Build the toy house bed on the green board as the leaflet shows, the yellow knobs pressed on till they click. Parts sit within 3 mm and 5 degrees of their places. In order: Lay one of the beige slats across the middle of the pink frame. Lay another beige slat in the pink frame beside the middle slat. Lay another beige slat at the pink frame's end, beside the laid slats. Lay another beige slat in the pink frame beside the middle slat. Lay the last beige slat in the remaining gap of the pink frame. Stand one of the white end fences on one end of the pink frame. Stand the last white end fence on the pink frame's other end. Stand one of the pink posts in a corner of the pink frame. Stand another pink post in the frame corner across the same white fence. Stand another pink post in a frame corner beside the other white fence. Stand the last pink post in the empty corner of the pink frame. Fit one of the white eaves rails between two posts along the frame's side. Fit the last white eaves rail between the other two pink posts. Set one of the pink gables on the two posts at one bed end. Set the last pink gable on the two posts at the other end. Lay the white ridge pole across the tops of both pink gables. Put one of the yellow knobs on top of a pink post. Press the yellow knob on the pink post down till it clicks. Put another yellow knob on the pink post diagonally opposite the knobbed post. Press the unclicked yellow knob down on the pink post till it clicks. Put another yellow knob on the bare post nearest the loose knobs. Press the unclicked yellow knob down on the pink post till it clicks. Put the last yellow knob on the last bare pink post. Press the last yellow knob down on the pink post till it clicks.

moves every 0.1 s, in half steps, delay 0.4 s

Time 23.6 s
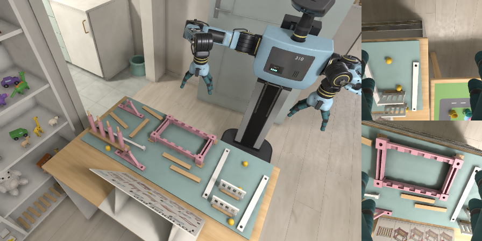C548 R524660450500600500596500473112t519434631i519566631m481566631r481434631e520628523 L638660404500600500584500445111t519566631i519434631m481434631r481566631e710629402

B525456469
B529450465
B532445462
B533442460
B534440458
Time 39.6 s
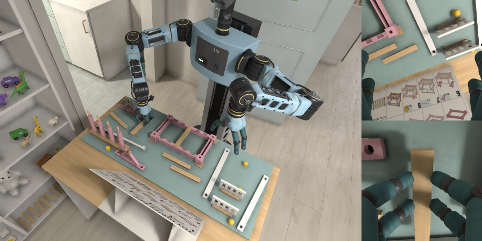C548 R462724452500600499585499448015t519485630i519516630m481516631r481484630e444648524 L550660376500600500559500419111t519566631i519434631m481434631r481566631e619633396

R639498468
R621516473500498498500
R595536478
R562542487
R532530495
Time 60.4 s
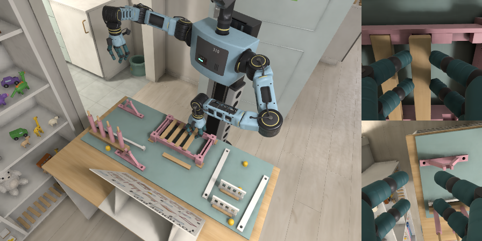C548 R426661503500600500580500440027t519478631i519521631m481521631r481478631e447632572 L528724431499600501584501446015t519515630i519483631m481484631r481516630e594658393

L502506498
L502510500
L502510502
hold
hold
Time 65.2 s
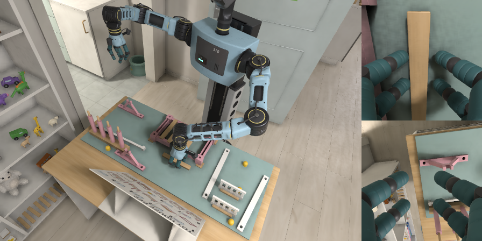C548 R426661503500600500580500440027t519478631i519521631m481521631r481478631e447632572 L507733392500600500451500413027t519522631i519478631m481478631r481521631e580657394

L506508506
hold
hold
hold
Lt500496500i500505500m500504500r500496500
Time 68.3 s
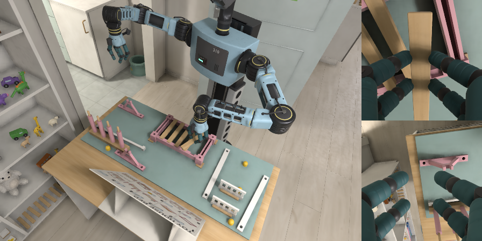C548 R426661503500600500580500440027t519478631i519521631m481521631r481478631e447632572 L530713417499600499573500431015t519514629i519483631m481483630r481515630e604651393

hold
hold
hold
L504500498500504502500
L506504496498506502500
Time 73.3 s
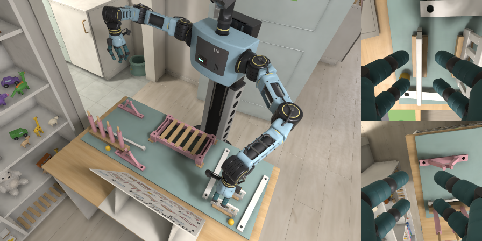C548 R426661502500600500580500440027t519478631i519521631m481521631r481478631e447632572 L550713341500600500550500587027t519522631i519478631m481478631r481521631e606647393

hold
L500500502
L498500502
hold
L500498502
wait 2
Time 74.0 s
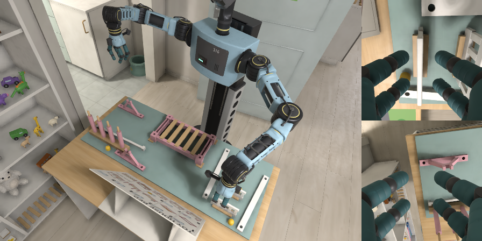C548 R426661502500600500580500440027t519478631i519521631m481521631r481478631e447632572 L550713341500600500550500587027t519522631i519478631m481478631r481521631e607648393

L500514502t500496500i500504500m500504500r500496500
L498530500502502502500
L498536500t500501500i500501500m500501500r500500501
L500532500t500493498i500512496m500512496r500488496
L500522502t500500501i500501500m500501500r500499500
L500514502t500491498i500513496m500513496r500487496
Lt500502501i500497502m500497502r500503502
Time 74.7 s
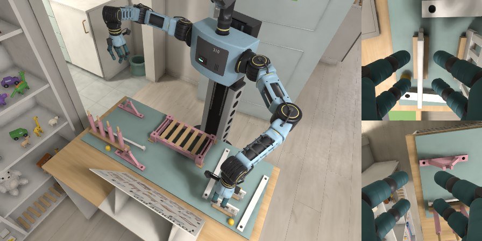C548 R426661502500600500580500440027t519478631i519521631m481521631r481478631e447632572 L550716341500600501551500586021t519519631i519481631m481481631r481519631e605649393

L500502502i500496502r500504502
Lt500504501i500493502m500493502r500507502
Lm500496501r500504501
hold
hold
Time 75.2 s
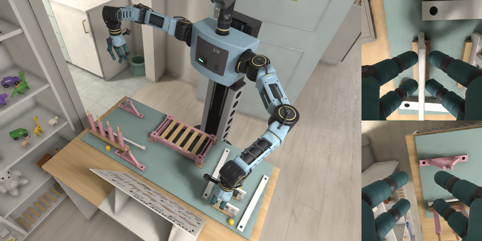C548 R426661502500600500580500440027t519478631i519521631m481521631r481478631e447632572 L549720341499600501551500586010t519515630i519488629m481488629r481512629e605650393

hold
Lt500496500i500505500m500504500r500495500
hold
Lt500496500m500505500r500495500
Lt500496500i500505500m500505500r500495500
Lt500496500i500505500m500504500r500495500
Lt500496500m500504500r500495500
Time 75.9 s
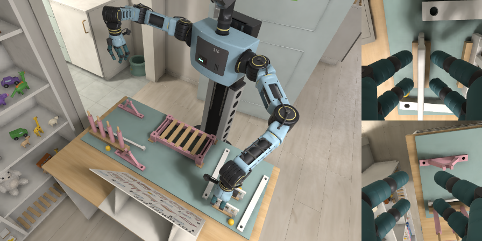C548 R426661502500600500580500440027t519478631i519521631m481521631r481478631e447632572 L549720341499600501551500586016t519516631i519484631m481484631r481516631e605650393

Lt500496500i500502500m500505500r500499500
Lt500495498i500509496m500509496r500490496
Lt500483491i500528484m500527484r500473484
Lt500473482i500541468m500540468r500459467
L502494502t500471480i500543463m500542464r500457462
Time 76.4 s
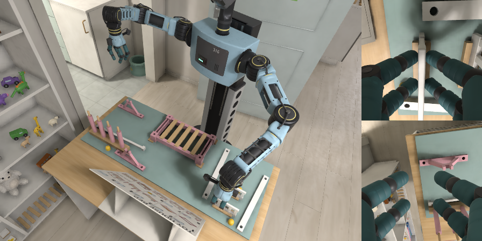C548 R426661502500600500580500440027t519478631i519521631m481521631r481478631e447632572 L549720341499600500551500586005t519511631i519489632m481489631r481510632e605650393

L500472504r500458463
L498446510500502500500t500473481
L484434537500514500500
L465438568500526500500
L446456598500540500500e512486501
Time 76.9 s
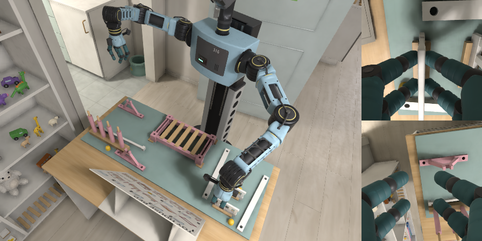C548 R426661502500600500580500440027t519478631i519521631m481521631r481478631e447632572 L549718341499600500551500586001t519508630i519491631m481491630r481508630e605650393

L435474621500548498500e502490500
L429486633500554498500e494492498
L428492639500556500500
L426494641502556500500
L426494643502556500500
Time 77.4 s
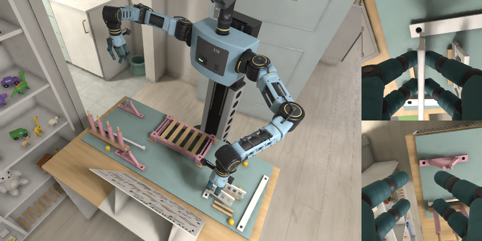C548 R426661502500600500580500440027t519478631i519521631m481521631r481478631e447632572 L542708354499600500566501575001t519508629i519491630m481491630r481508630e608646393

L424494643502556500500
L424494643502556500500
L424492643502558500500
L426492643502558500500e410508500
L426492641502558500500e398508506
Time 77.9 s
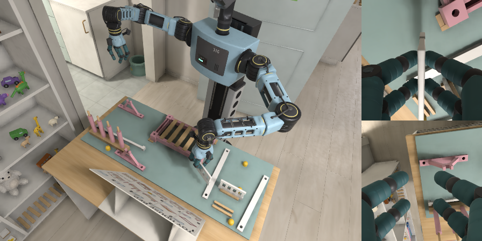C548 R426661502500600500580500440027t519478631i519521631m481521631r481478631e447632572 L526707383500600499590501544001t519508629i519491630m481491630r481508630e602647392

L426492641500556500500e392506513
L426492641500556500500e387506521
L426494641500556500500e385504529
L428494639502556500500
L430492637502554502500
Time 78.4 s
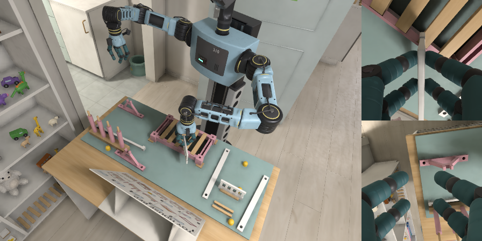C548 R425661503500600500580500440027t519478631i519521631m481521631r481478631e447632572 L508705414500600499600500501001t519508629i519491630m481491630r481508630e584649392

L435492627502550502500t500474483m500541464
L443496612502544502500
L456510588500536502500
L469522563500526502500
L484522537500516502500
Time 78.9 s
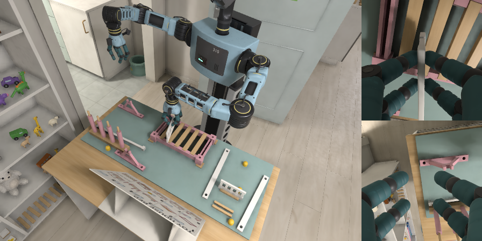C548 R425661503500600500580500440027t519478631i519521631m481521631r481478631e447632572 L494704439501600499594499466001t519508629i519491630m481491630r481508630e559650400

hold
hold
L502500500
hold
hold
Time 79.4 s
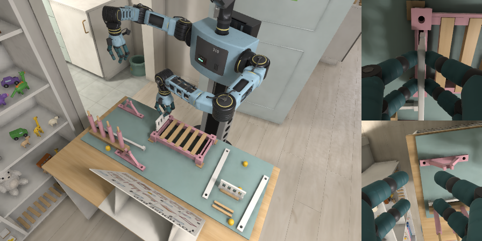C548 R425661503500600500580500440027t519478631i519521631m481521631r481478631e447632572 L487707452501600499586499450001t519508629i519491630m481491630r481508630e549652407

hold
hold
L504500498
hold
hold
L504498500
L504498500
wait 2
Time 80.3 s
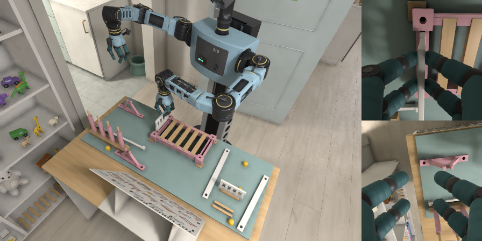C548 R425661503500600500580500440027t519478631i519521631m481521631r481478631e447632572 L487707452500600499586500450001t519508629i519491630m481491630r481508630e549652407

L504500498502500502500
L506504498504500506500
L506508498
L506512500
L504512500
L504512500
L502508500
L500506500
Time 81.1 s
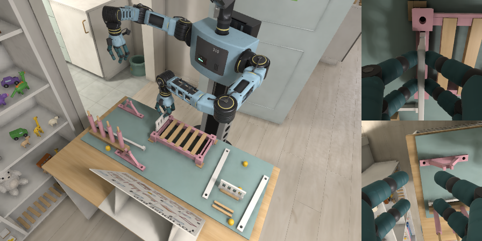C548 R425661503500600500580500440027t519478631i519521631m481521631r481478631e447632572 L488709452498600501586503450001t519508629i519491630m481491630r481508630e551653406

L502506500
L502510500
L504514500
L504516500
hold
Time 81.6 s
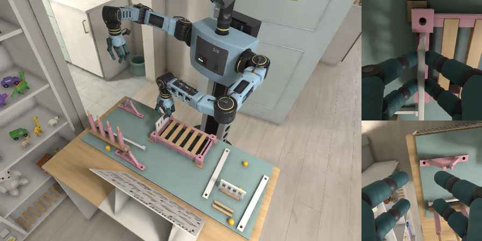C548 R425661503500600499580500440027t519478631i519521631m481521631r481478631e447632572 L487711452498600501586503450001t519508629i519491630m481491630r481508630e551654406

hold
hold
Lt499474484i500542462m500541463
hold
hold
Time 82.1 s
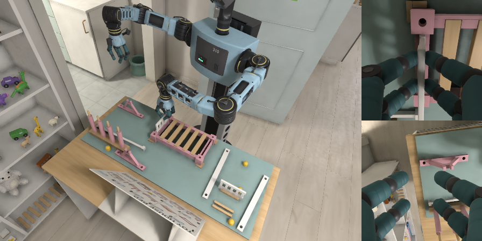C548 R425661503500600499580500440027t519478631i519521631m481521631r481478631e447632572 L488713452498600501586503449001t519508629i519491630m481491630r481508630e551655407

L502500500t500486493i500525485m500525485r500475485
Lt501500500i500499500m500499500r500499500
Lt500502500i500498500m500498500r500502500
Lt500504500i500496500m500496500r500504500
Lt500506500i500494500m500495500r500507500
Lt500508501i500493500m500494500r500508500
Lt500505501i500495500r500506500
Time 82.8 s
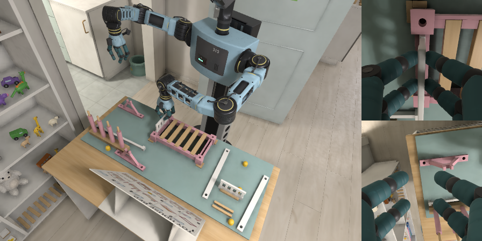C548 R425661503500600500580500440027t519478631i519521631m481521631r481478631e447632572 L487713452498600501586503450005t519510630i519489631m481489631r481510631e551655407

Lt500502501i500498500r500503500
L504488500m500499500
L504472500e496482498
L502454500
L502446500
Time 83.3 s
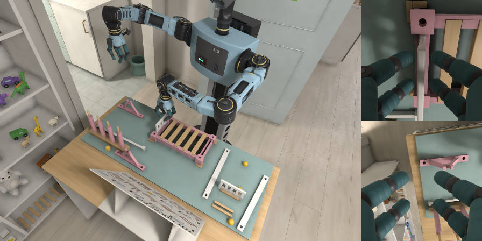C548 R425661503500600500580500440027t519478631i519521631m481521631r481478631e447632572 L487713452498600501586503450019t519518631i519482631m481482631r481518631e551655407

L502452500
hold
L502486500
hold
hold
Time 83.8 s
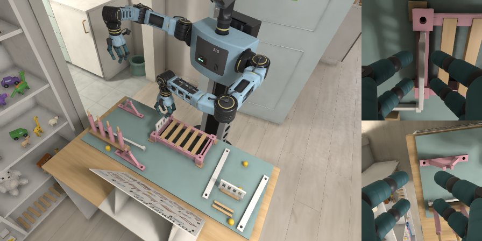C548 R425661503500600499580500440027t519478631i519521631m481521631r481478631e447632572 L488705452497600501586503450018t519517631i519483631m481482631r481518631e551651406

hold
B500500505
B500500518
B500500536
B500500552
B500500561
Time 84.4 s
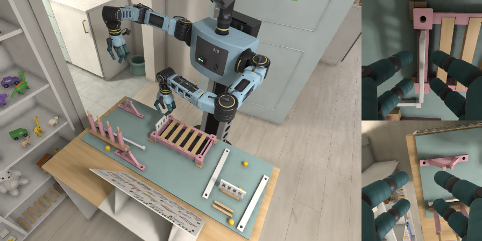C548 R425661502500600499580500440027t519478631i519521631m481521631r481478631e447632571 L488704451498600501587503450018t519517631i519483631m481482631r481518631e551650406

B500500562
B500501555
B500501542
B500500523
hold
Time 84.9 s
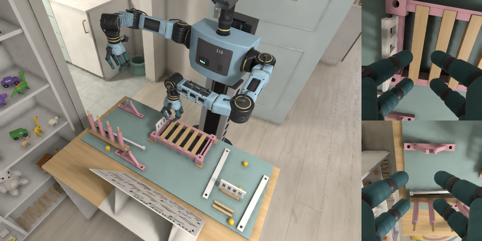C548 R431661474500600500591500458027t519478631i519521631m481521631r481478631e438632549 L502704437497600501595503468018t519517631i519483631m481482631r481518631e571650405

hold
hold
hold
hold
L515488485500492500500
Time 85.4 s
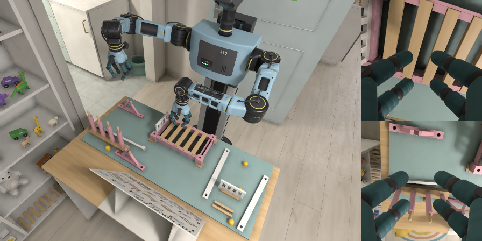C548 R433661467500600499593500463027t519478631i519521631m481521631r481478631e436632539 L506704434497600500596503474018t519517631i519483631m481482631r481518631e579650406

L527480469500484500500
L546484440500470500500
L563496417500458500500
L578506395502448498500
L587510382502442498500
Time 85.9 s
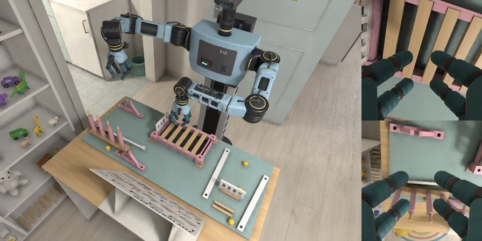C548 R433661467500600499593500463027t519478631i519521631m481521631r481478631e436632539 L509702431497600500598503479018t519517631i519483631m481482631r481518631e581650405

L591512376502438498500
L593510376500436498500e596492492
L595512374500436498500
L595512374500436496500
L595512374500436498500
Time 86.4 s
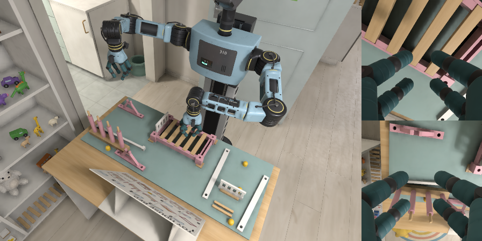C548 R433661467500600499593500463027t519478631i519521631m481521631r481478631e436632539 L525704409498600501599502517018t519517631i519483631m481482631r481518631e600651401

L595512374500436498500
L595512374498436498500
L593510376498436498500
L585510386498442496500e524494505
L574514401498450498500e516492503
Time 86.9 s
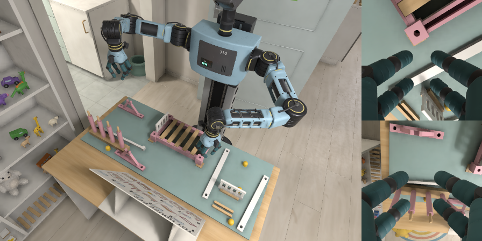C548 R433661467500600499593500463027t519478631i519521631m481521631r481478631e436632539 L544706383498600501581501559018t519517631i519483631m481482631r481518631e618650402

L555524426498462498500
L538536448498474498500
L521530473
L510518490498494500500
hold
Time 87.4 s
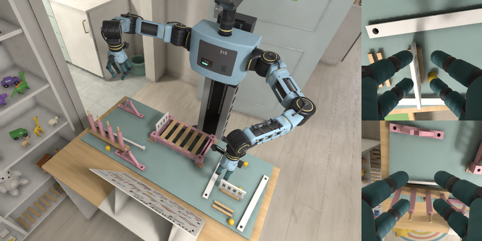C548 R433661467500600500593500463027t519478631i519521631m481521631r481478631e436632539 L559710362500600501554500584018t519517631i519483631m481482631r481518631e624649403

L502500502
hold
hold
hold
hold
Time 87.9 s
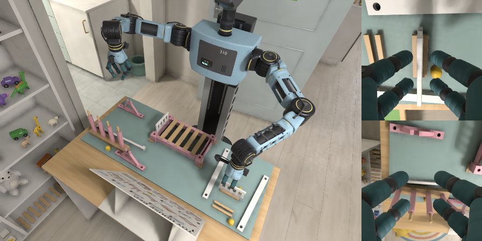C548 R433661467500600500593500463027t519478631i519521631m481521631r481478631e436632539 L561713360500600500550500587018t519517631i519483631m481482631r481518631e624650404

L500498502
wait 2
L496514502
L492530502500502500500
L492536502
L496532502
L500522502
L502514502
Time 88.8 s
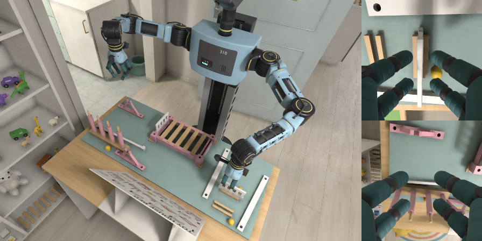C548 R433661467500600500593500463027t519478631i519521631m481521631r481478631e436632539 L561715360500600500550500586018t519517631i519483631m481482631r481518631e623651404

hold
hold
hold
hold
Lt500495500i500504500m500505500r500495500
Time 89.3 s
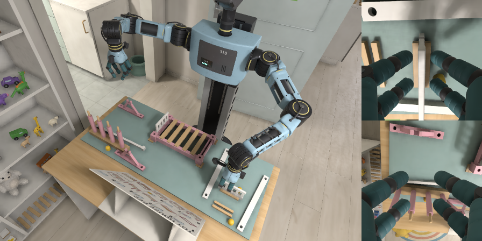C548 R433661467500600500593500463027t519478631i519521631m481521631r481478631e436632539 L560720360500600500551500586018t519517631i519483631m481482631r481518631e622652404

hold
Lt500495500i500504500
Lt500495500i500504500m500505500r500495500
Lt500495500i500504500m500505500r500495500
Lt500495500i500504500
Lt500500499i500499500m500499500r500495500
Lt500488494i500518492m500518491r500483492
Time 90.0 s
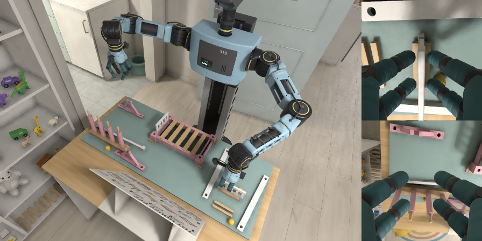C548 R433661467500600500593500463027t519478631i519521631m481521631r481478631e436632539 L560720360500600500551500586008t519512631i519487631m481487631r481513631e622653404

Lt500477486i500534478m500534477r500467478
Lt500470478i500544463m500544462r500459463
L502484502t500471479i500542464m500543463r500460464
L500458504500502500500t500472480r500460465
L497438520500514500500t500472481
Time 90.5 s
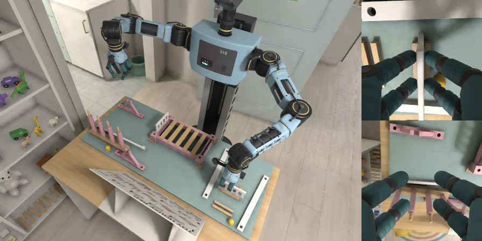C548 R433661467500600500593500463027t519478631i519521631m481521631r481478631e436632539 L560720360500600500551500586003t519508630i519489631m481489631r481508631e622653404

L490432546500534500500
L485444577500558500500
L478462601500576500500
L475476615500586500500
L475484621502592498500e510490502
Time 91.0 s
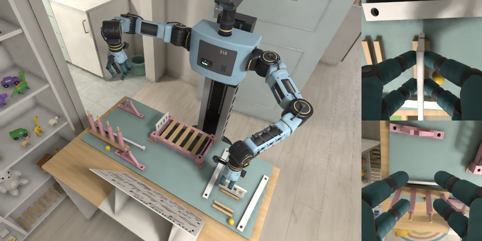C548 R433661467500600500593500463027t519478631i519521631m481521631r481478631e436632539 L559712362500600500557500582001t519507629i519490630m481490630r481507630e624650404

L473488623502594498500
L473488623502594498500
L473488623502594500500
L473488623502594500500
L475490619502590500500
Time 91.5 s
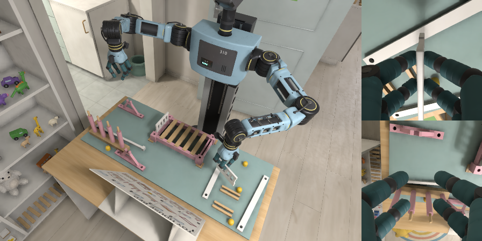C548 R433661467500600500593500463027t519478631i519521631m481521631r481478631e436632539 L555707382500600499590501543001t519507629i519490630m481490630r481507630e628648405

L477490611502584498500
L482500593502572500500
L485514573502556500500
L492522548502536500500
L497516528502520500500t500473482i500542464
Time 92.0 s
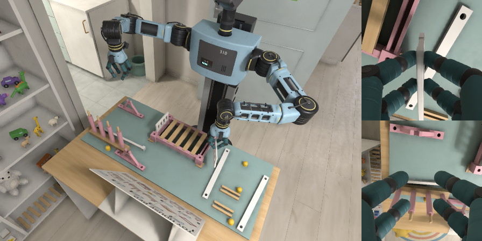C548 R433661467500600500593500463027t519478631i519521631m481521631r481478631e436632539 L549704406500600499598500480001t519507629i519490630m481490630r481507630e624648404

L501508512
hold
hold
hold
L502502500500500504500
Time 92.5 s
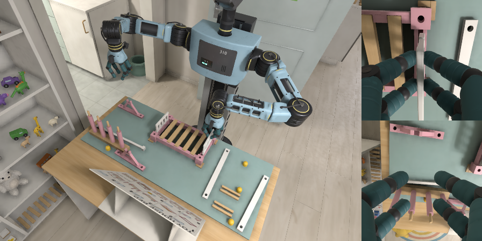C548 R433661467500600500593500463027t519478631i519521631m481521631r481478631e436632539 L546707418500600500586500449001t519507629i519490630m481490630r481507630e621650403

L504506500500502506500
L504510500
L504514500
L504514500
L502512500
L502508502
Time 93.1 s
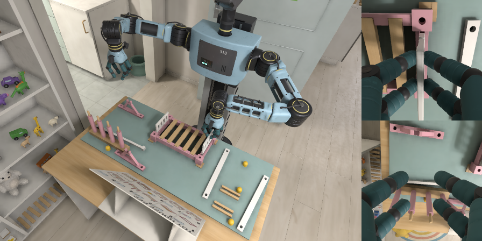C548 R433661467500600500593500463027t519478631i519521631m481521631r481478631e436632539 L546708418498600500586502449001t519507629i519490630m481490630r481507630e622651403

L500506504
L502508502
L502510502
L502514500
L502514500e498500500
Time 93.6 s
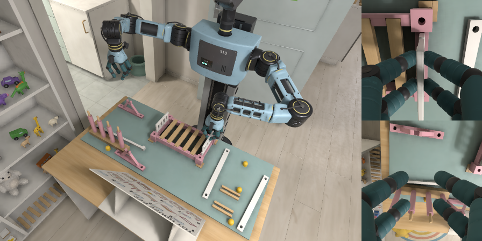C548 R433661467500600500593500463027t519478631i519521631m481521631r481478631e436632539 L546710418498600500586502448001t519507629i519490630m481490630r481507630e622652404

L502510500e500500500
Lt500474483i500542463m500543462e500494498
L502502502
hold
hold
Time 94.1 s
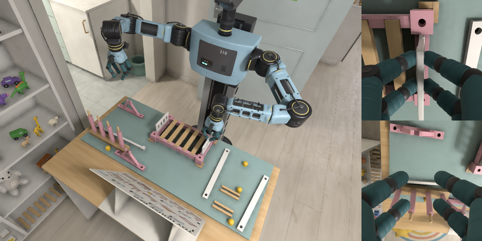C548 R433661467500600500593500463027t519478631i519521631m481521631r481478631e436632539 L546713418498600500586502448001t519507629i519490630m481490630r481507630e622652404

hold
R503500480500498500500t500497500i500504500m500504500r500497500 Lt500486493i500525485m500526485r500476486
R506504456 Lt500499500i500500501m500499500r500499500
R507522424500496500500 Lt500502500i500498500m500498500r500502500
R510542402500494500500 Lt500504500i500496500m500496500r500504500
R511560381500492500500 Lt500507500i500494499m500495500r500508500
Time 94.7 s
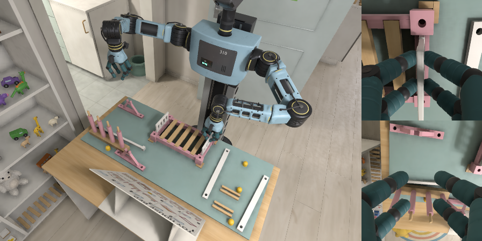C548 R433661467500600500593500463027t519478631i519521631m481521631r481478631e436632539 L546713418498600500586502448001t519507629i519490630m481490630r481507630e622652404

R512574367500490502500 Lt500508501i500494500m500494500r500509500
R512580359498490502500e517512375 Lt500506501i500497500m500496500r500506500
R512582355498490502500e530514367
R512584365496492502500e537518376
R511588379496492502500 L504496502
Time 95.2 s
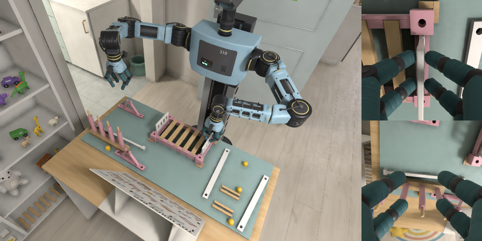C548 R434668449501600501594499467034t519475631i519525631m481525631r481475631e435632520 L546713418498600500586502448012t519513630i519485631m481485631r481513631e622652404

R508590414 L504472498
R506588448 L510448496
R503562478 L521422481500502500500
L539408466500504500500
R500510500498500502500 L558404446500506498500
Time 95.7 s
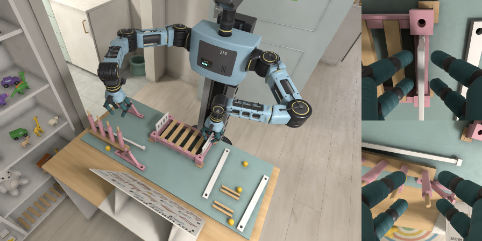C548 R437687420501600501596499473034t519475631i519525631m481525631r481475631e443636496 L546712418498600500586502448018t519517631i519483631m481482631r481518631e622651404

L571404431500506498500
R502500502 L579404423500508498500
L583404418500508498500
L583402418500508498500
L585402418500508496500
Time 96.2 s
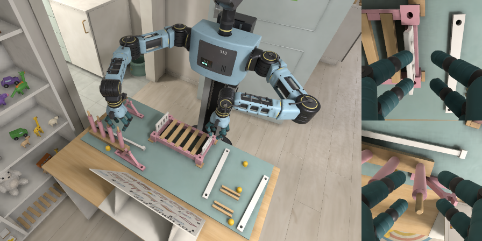C548 R437695417500600500596500474034t519475631i519525631m481525631r481475631e444640493 L553697411497600500584502447018t519517631i519483631m481482631r481518631e632644406

L583402418500508496500
L583404418500508496500
L575412427
L567424435500506498500
L556446446500506498500
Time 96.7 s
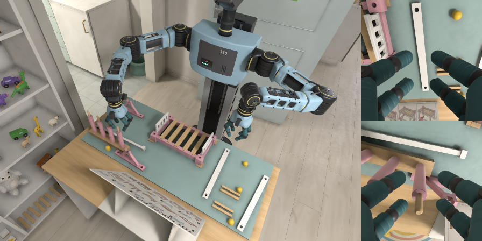C548 R437695417500600500596500474034t519475631i519525631m481525631r481475631e444640493 L571675393498600500581501441018t519517631i519483631m481482631r481518631e644638412

L546466456
L531484473
L517494487498502498500
hold
L502498500
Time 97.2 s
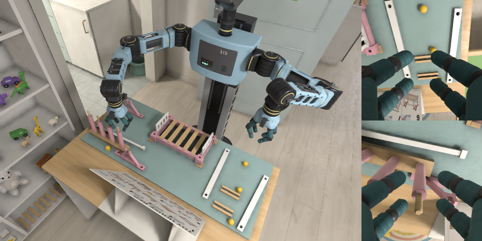C548 R437695417500600500596500474034t519475631i519525631m481525631r481475631e444640493 L584662381499600501579501438018t519517631i519483631m481482631r481518631e647635414

L500498502
hold
R498510502
R496528504
R494540506
